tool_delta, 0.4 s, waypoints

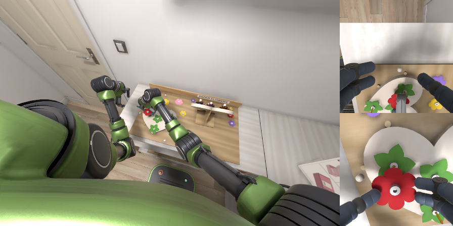R -161 734 446, 1 100 0, 94 -1 -33, 45, tips 0 -30 129, 12 33 133, -12 33 132. L -307 640 480, 0 100 0, 36 0 93, 61, tips 0 40 139, 12 -39 140, -12 -39 140. Base. Camera 811, 0 86 51, 100 0 0

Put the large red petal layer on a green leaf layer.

R525498512497501500498t500501500i500499500m500498500 L500501501t500500500i500500500m500500500 B500500500
